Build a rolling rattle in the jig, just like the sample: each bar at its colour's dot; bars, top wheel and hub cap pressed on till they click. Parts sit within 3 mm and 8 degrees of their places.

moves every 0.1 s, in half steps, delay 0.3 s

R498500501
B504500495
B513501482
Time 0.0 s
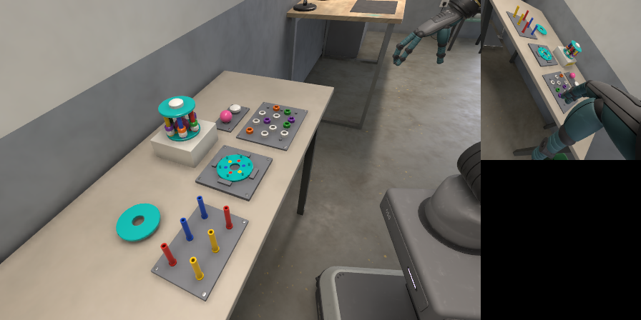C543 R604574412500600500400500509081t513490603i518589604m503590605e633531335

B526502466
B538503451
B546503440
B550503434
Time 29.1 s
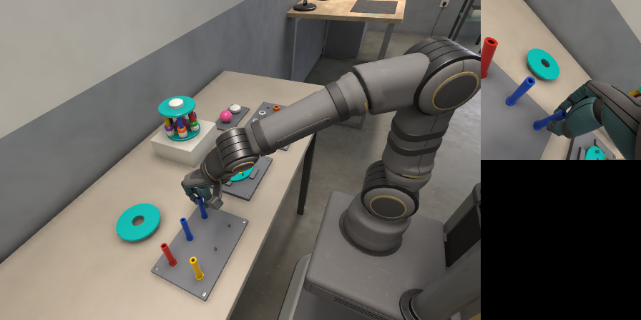C543 R465620343500600500410500544004t513527605i513551606m505537563e564548340

Rt501508498i501492498m500500497
R499486503
R499464503t501506498i501494498m500500497
R504446518t501504499i501496499
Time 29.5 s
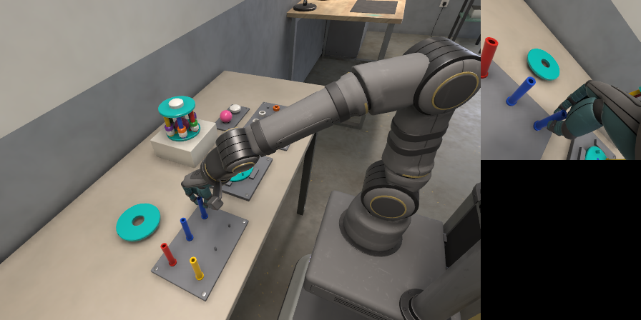C543 R465621343500600500410500544003t513528604i513549605m505536562e564548340

R510440546m500500497
R517450580503500501500
R521466605t500504499
R523478619501500502500
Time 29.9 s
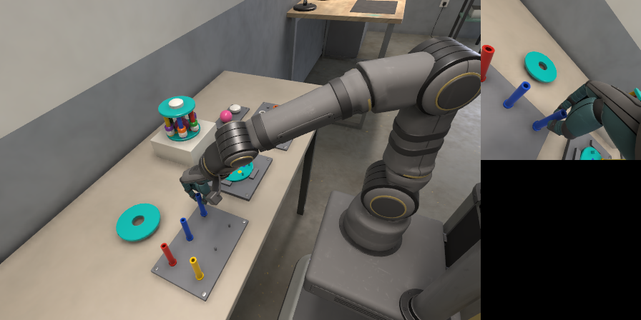C543 R465616344500600500410500544003t513528604i513549605m505537558e566547339

R526484626501500502500
R526490625502500504500t501505499i501495498
R524498616t501506499i501493498
R521514594t501507498m500501499
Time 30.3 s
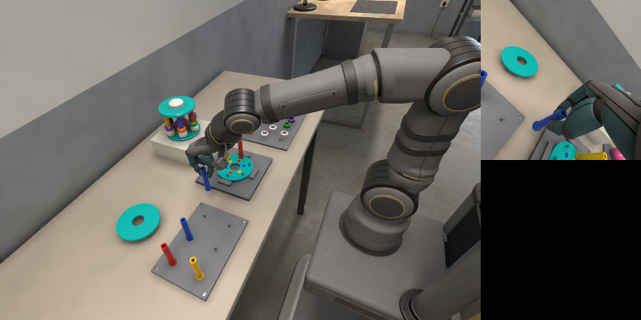C543 R468609359499600501410499544003t513528604i514549606m505537557e570547338

R512532560t501508498i500493498m500501498
R506536528
R502526510t501505499i501494498
Rt501504499i501496499
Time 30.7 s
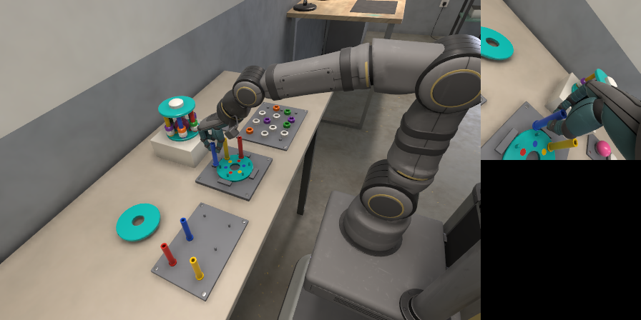C543 R472608379497600501410497544003t513528605i514549606m505537556e569547340

Rm500499501
Rm500499502
Rt500503499i500497499
Rm500500502
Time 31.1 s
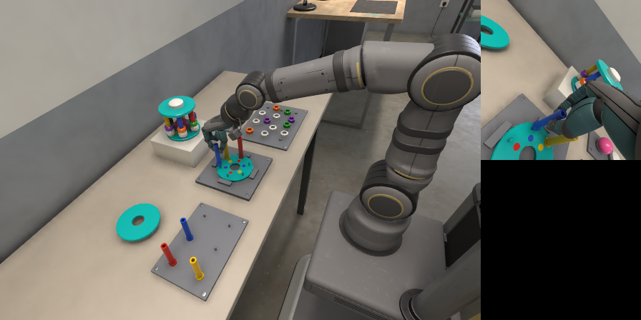C543 R473613382497600501410497544003t513528605i514549606m505538555e568547342

Rt500502499m500500502
Rt501504499m500500502
R498500501t501505499i501495499m500500501
hold
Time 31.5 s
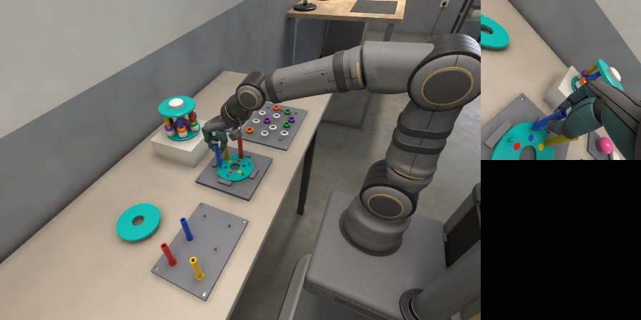C543 R473613382497600501410497544003t513528605i513549606m505537557e568547341

Rm500500499
hold
hold
R499500503t500504499i500496498
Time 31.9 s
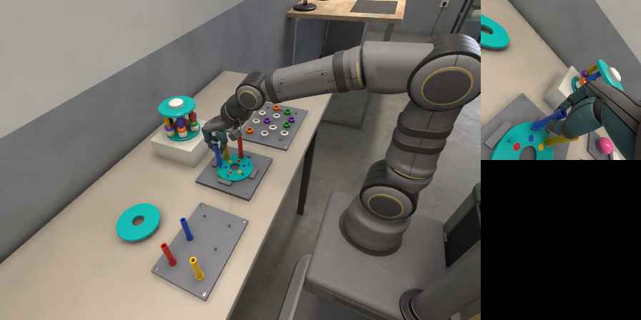C543 R473613382497600501410497544003t513528604i513549606m506537558e568547342

R500502504t500503499
R500504504i500497499m500500501
R500506504t501504499i501496499
R499508503t501505499
R501510502
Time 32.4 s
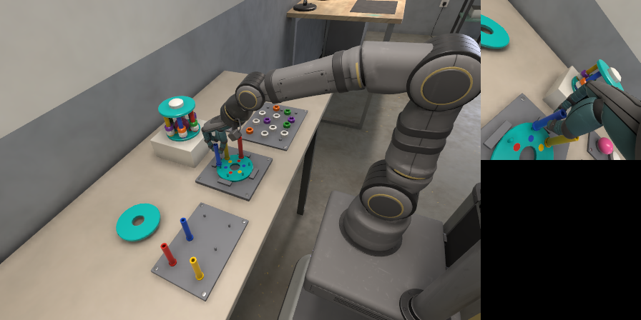C543 R473613382497600501410497544003t513528605i513549605m506537558e568547342

R501512502t500505499m500500499
R501514502
hold
R498506501
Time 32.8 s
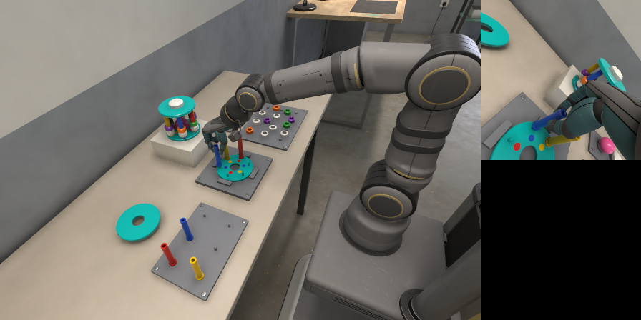C543 R473615383497600501410497544003t513528605i514549606m506537558e567547342

hold
hold
hold
R501502502t500503499i500496499
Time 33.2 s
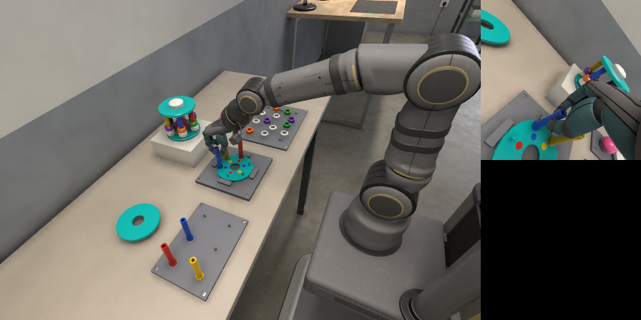C543 R473617383497600501410497544003t513528605i514549606m506537558e567547342

R501504502t500501500i500499500
Rt500499500i500501500
R501498502t500499500i500501500
R498474501t500498500i500502500
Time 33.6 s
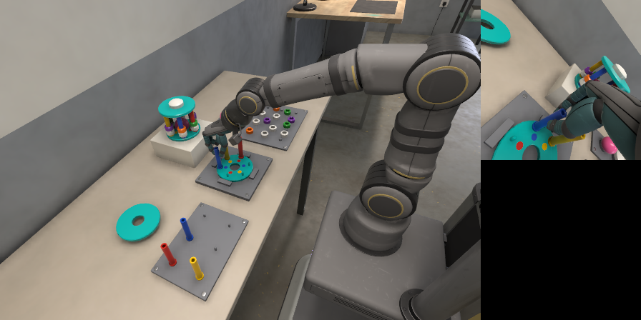C543 R473617383497600501410497544003t513528605i514549606m506537558e567547342

R498448496t500501500i500499500
R492432477t500498500i500503500
R486434449t500494500i500507500m500500502
R475456415499500498500
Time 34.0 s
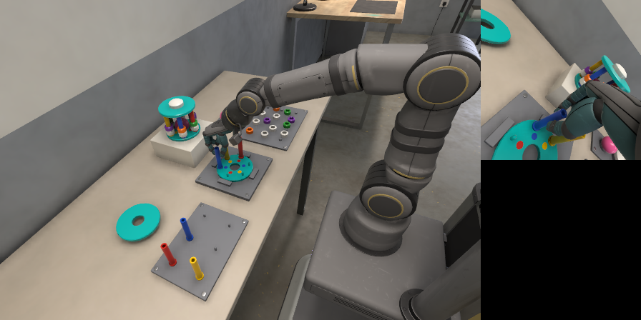C543 R473616383497600501410497544005t513526605i513551606m506537558e567547342

R468478390
R464496376m500500502
R463502370499500498500
R462504368m500500502
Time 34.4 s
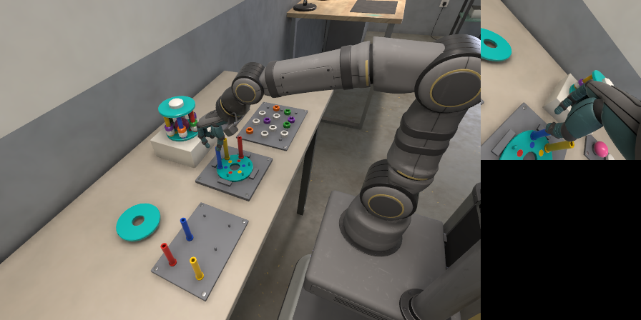C543 R471606375497600501410497544012t513522605i513556606m506537559e570547340

R462504368497500497500
R461506370m500500502
R464510378
R473522407
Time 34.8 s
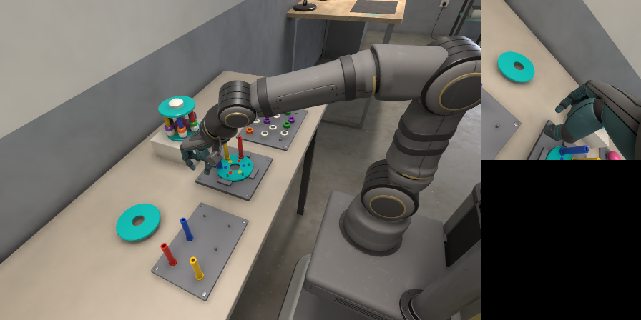C543 R465605353499600502410498544014t513520605i513558606m506537561e568547339

R484534439
R491530471
hold
hold
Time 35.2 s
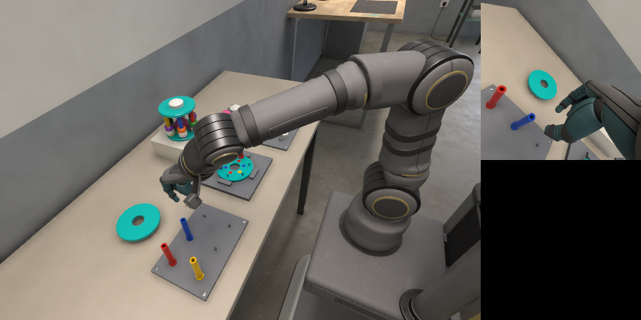C543 R459607332500600500410500544015t513520605i513558606m506536563e560548340

R500502500499500498500
hold
hold
hold
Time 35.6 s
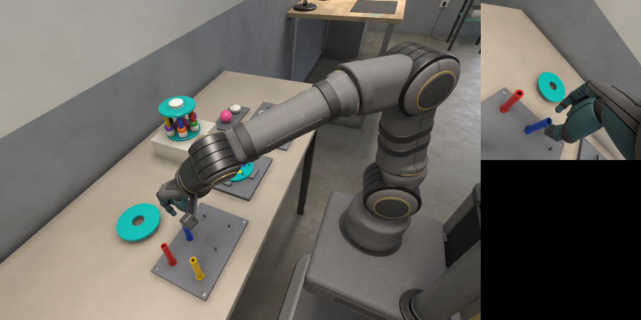C543 R458611328500600500410500544015t513520605i513558606m506537563e557549341

R501520502
R502540504t500501500i499498500
R502550504t501506499i500494499m500500499
R499544503t500503500i499496500
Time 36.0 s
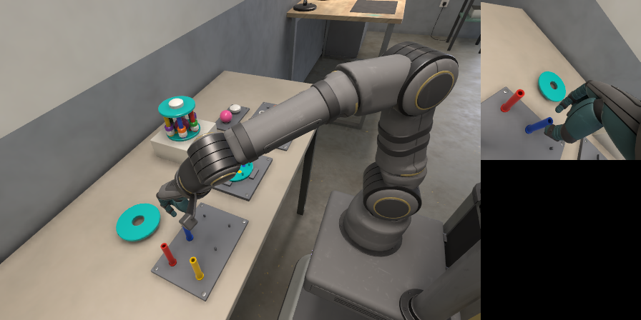C543 R458611328500600500410500544015t513520605i513558606m506537563e557549341

R499530503t500505500i500493500
R499516503i500495500
Rt500504500m500500501
R501502502t500501499i501497499
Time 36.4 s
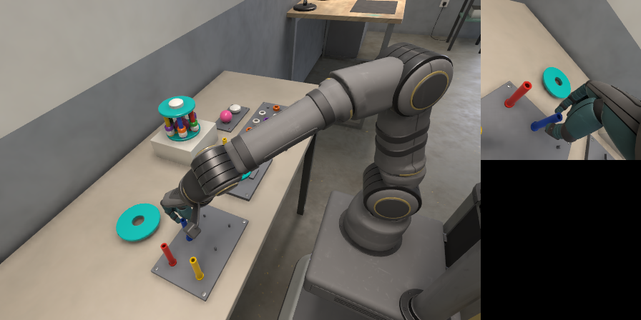C543 R458618328500600500410500544009t513524604i513554605m506537562e555549341

Rt500505499i501493498m500500499
Rm500500497
Rt500505499
Rt500504499i500497499m500500497
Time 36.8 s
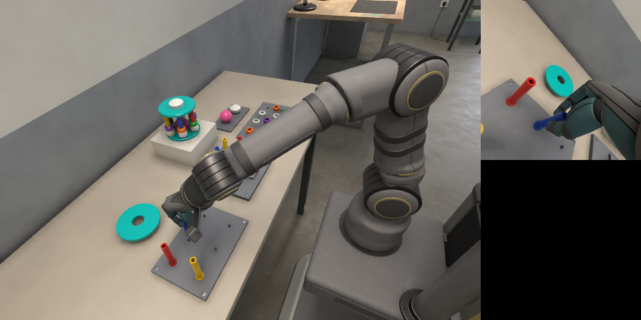C543 R458620328500600500410500544004t513526605i513550606m506536562e554549342

R501486502
R501460502m500500498
R510444517501500502500
R530442546
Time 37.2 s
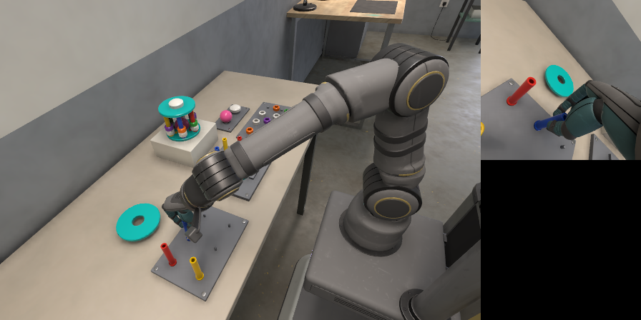C543 R458620328500600500410500544003t513527604i513548605m506537559e554549342

R547454575501500502500
R563470596501500502500
R570482607
R573488612501500502500t501504499i501495499
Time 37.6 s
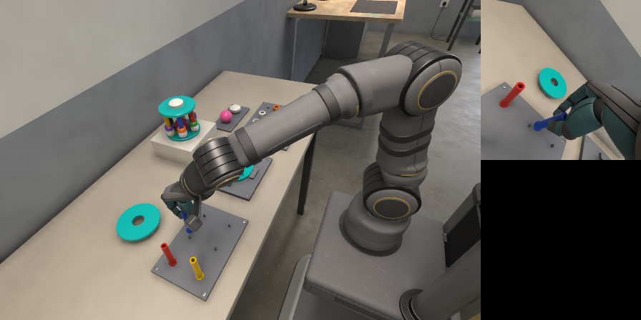C543 R460613331500600500410500544003t513527604i513548605m506537558e559548341

R573490614t501505499m500500499
R573490614t501506498i501493498m500500498
R573492614501500502500t501507498i501492498
R573492614m500500498
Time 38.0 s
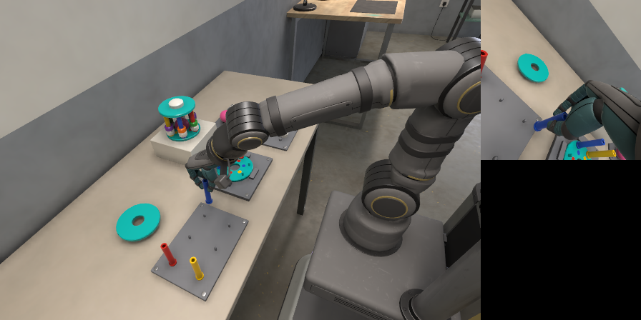C543 R471609348498600501410498544003t513527604i513548605m506537558e573548336

R572496610503500501500t501507498
R569500605t501506499i501494498m500501498
R556516585t501504499i501496498m500501500
R535534554t500503500i500497499m500500501
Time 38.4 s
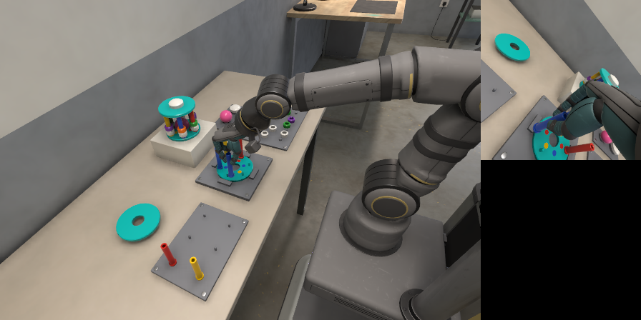C543 R483608368497600501410497544002t513528604i513547606m506537556e583549335

R516538526t500503499i500498499m500499503
R504528509t500502499
Rm499500503
Rt500502500
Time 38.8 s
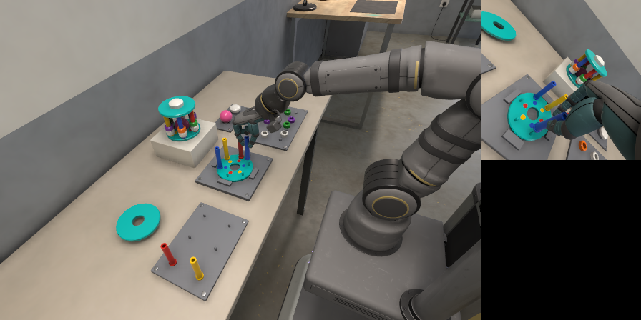C543 R493610383497600501410496544003t513527604i514547605m506537555e587550336

Rt501505499i501496499
hold
Rm500500499
R498500501
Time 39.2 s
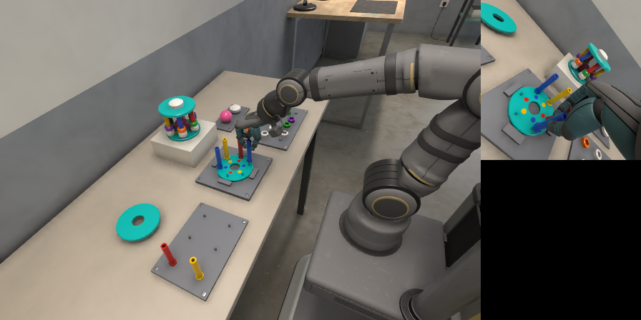C543 R494613384497600502410496544003t513526604i513548605m505537558e587550336

R497504499
R496506500
R498508501
R498508501
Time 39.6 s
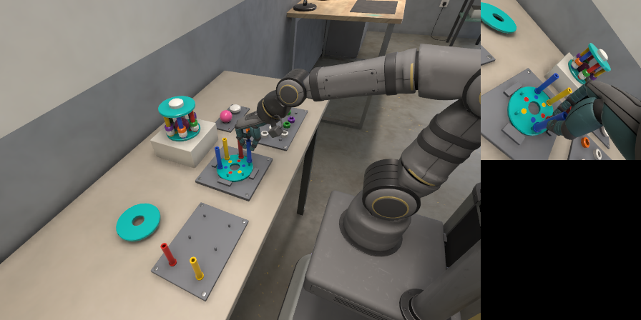C543 R494613384497600502410496544003t513527604i514548606m505537558e587550336

R498510501
R498512501
R498514501
R501510502
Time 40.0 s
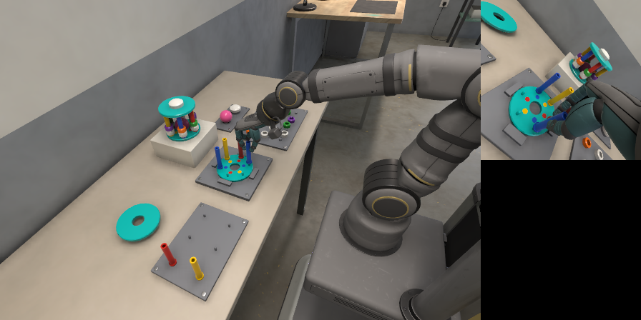C543 R494614383497600502410497544002t513527604i514548606m505537558e586549337

hold
Rt500503499
hold
R498500501
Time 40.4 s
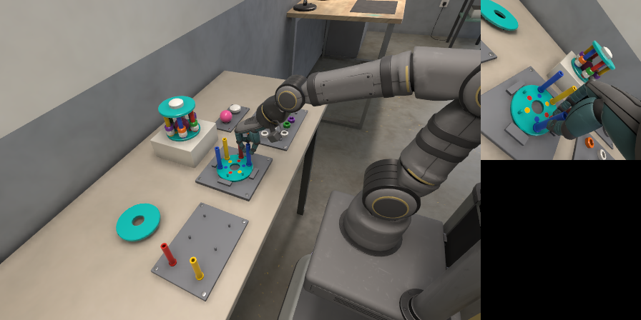C543 R494617383497600502410497544002t513527604i514548606m505537558e585549337

Rt501504499
R498502501t500502499i500498499
R499504503t500501500i500501500
Rt500499500
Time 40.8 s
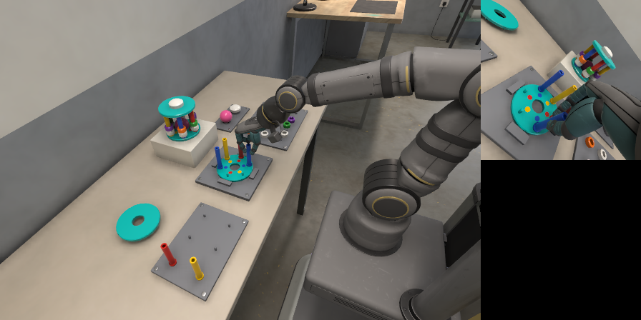C543 R494617383497600502410496544003t513527604i514548606m505537558e585549337

Rt500498500i500502500
R500488500t500497500i500502500
R500464500t500497500i500503500
R495442494t500495500i499507500m500500502
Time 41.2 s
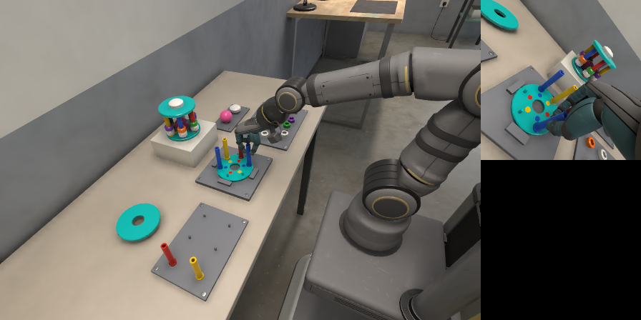C543 R494617383497600502410496544004t513527604i514549606m505537558e585549337

R485430481t500495500i499508500m500499503
R469440457t500497500
R453462429499500498500m500500502
R441486408m500500502
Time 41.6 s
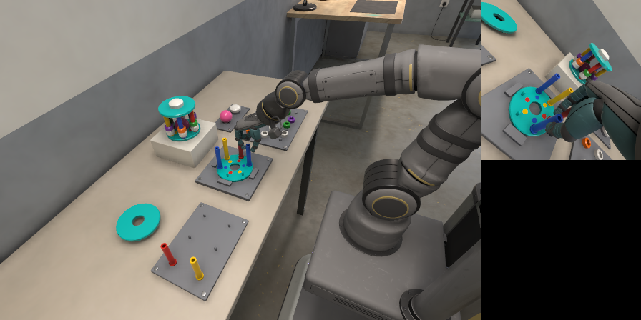C543 R494612383497600502410496544009t513523604i514552606m505537558e587550336

R434498398
R432502394497500499500m500500501
R432502394
R432502394
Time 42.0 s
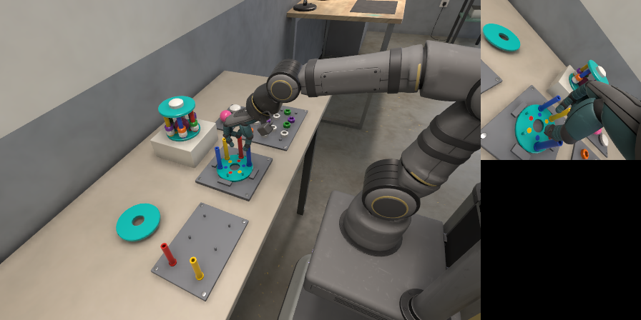C543 R487605373498600502410497544015t513520604i513558606m505536561e585549335

R432502394
R432502394
R432502394497500499500
R432504394
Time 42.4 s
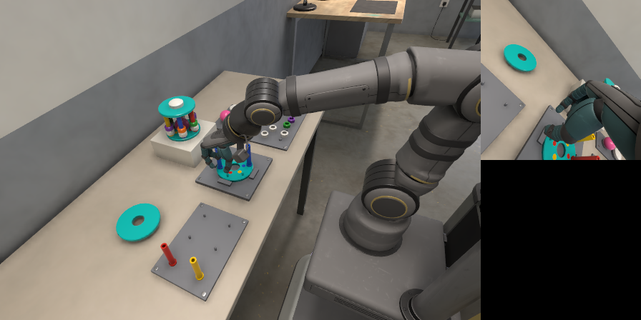C543 R476605354499600501410498545015t513520604i513558606m505536562e578548335

R432502394
R433504396
R434506398
R446516415
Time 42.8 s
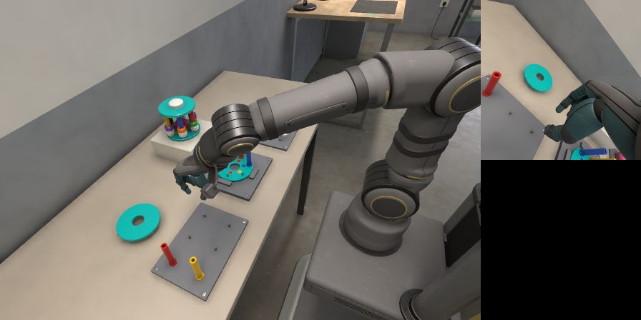C543 R464605336500600501411499545015t513520604i513558606m505536562e566547338

R463530442
R480532470
R492522488
hold
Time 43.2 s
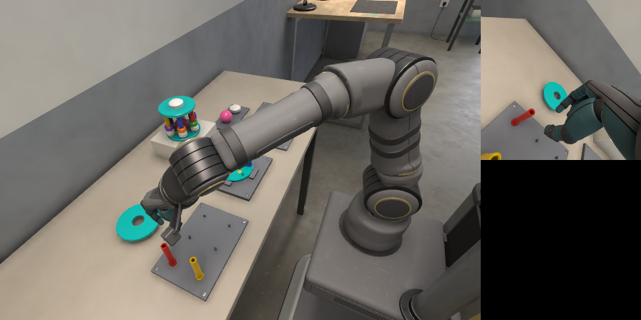C543 R454607318500600501411500545015t513520604i513558606m505536562e549551342

hold
R499500503499500498500
hold
hold
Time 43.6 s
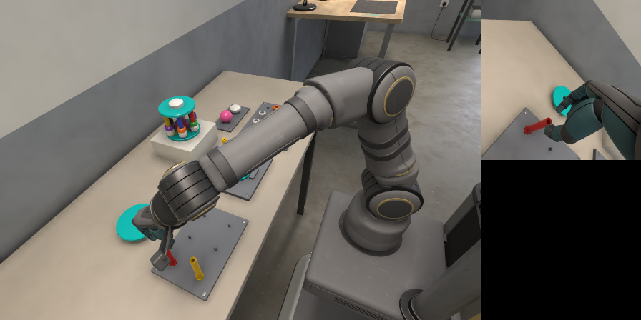C543 R451611314499600500411499545015t513520604i513558606m505536562e544552341

hold
R501520502
R503542501t500502500i500497500
R503552501t500503500i500496499
